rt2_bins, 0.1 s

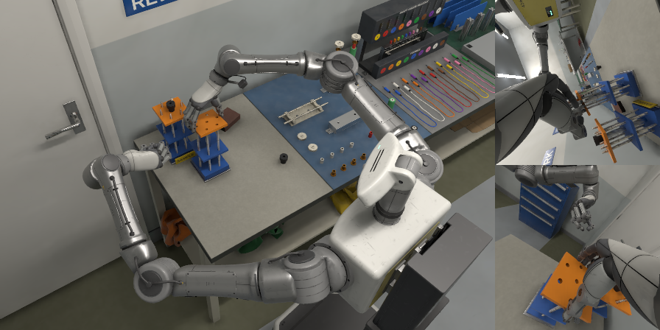R 728 44 248, -6 5 -100, 16 99 4, 99, tips 9 -11 133, 25 104 135, 6 105 135, -11 103 132. L 733 240 260, 62 -71 -34, 75 66 -1, 8, tips 17 -33 122, 18 -69 124, 7 -46 80, -11 -43 71. Base. Camera -166 670 1362, 46 -42 -78, -67 -75 1

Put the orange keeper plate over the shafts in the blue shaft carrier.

0 128 128 127 128 128 128 48 128 128 128 128 128 128 128 128 128 128 128 128 128 128 128 128 128 128 234 128 128 128 128 128 128 128 128 128 128 128 128 128 128 128
